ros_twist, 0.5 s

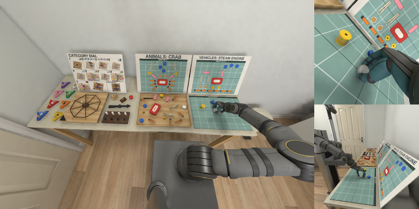R 436 -261 19, 0 0 -100, 100 3 0, 23, tips 13 21 104, 18 56 106, 3 58 105. Base. Camera 10 161 699, 56 2 -83, 4 -100 0

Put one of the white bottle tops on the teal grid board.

twist: {linear: {x: 0.000, y: 0.000, z: 0.000}, angular: {x: 0.00, y: 0.00, z: 0.00}}
gripper: {position: 0.027}
thumb: {thumb_x: -0.003, thumb_y: -0.033, thumb_z: 0.009}
index: {index_x: 0.001, index_y: 0.026, index_z: 0.006}
middle: {middle_x: 0.000, middle_y: 0.016, middle_z: 0.004}
cmd_vel: {linear: {x: 0.000, y: 0.000}, angular: {z: 0.000}}
